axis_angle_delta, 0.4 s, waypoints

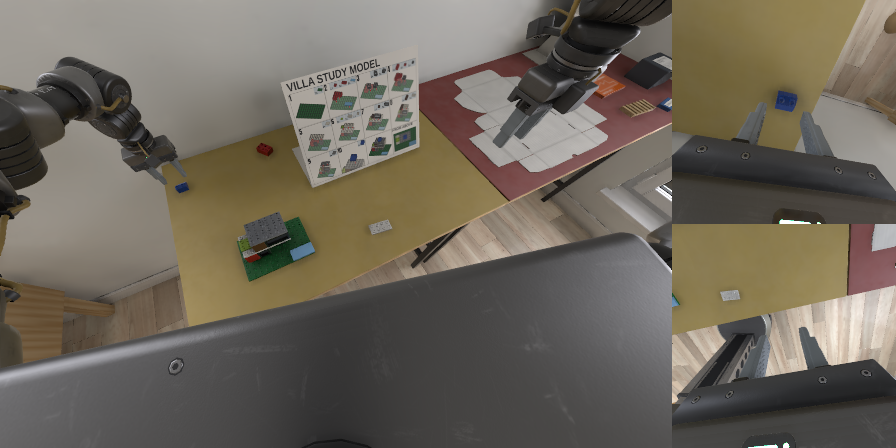R 382 -407 314, 0 1 -100, 24 -97 -1, 42. L 662 378 61, 1 0 -100, -29 96 0, 48. Camera 112 -13 622, 45 -10 -89, -21 -98 0

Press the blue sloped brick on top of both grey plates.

right position: 0.0 0.0 0.0; rotation: -1.00 0.04 0.05 0.5
left position: 0.0 0.2 -1.0; rotation: 0.54 0.55 -0.64 0.1
